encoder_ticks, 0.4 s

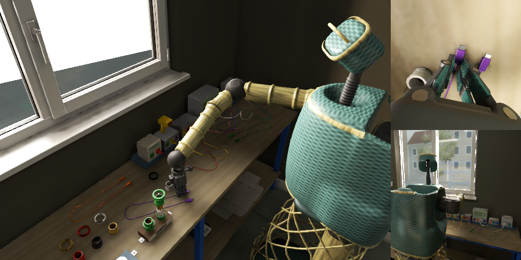R joints 88 -11 65 81 -85 -69 -150, 590 335 22, -4 -6 -100, -87 49 0, 16. Torso joints 783. Camera -107 1064 1162, 51 -62 -59, -77 -64 1
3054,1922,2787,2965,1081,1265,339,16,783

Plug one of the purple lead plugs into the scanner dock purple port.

3083,1921,2824,2965,1105,1229,336,0,787
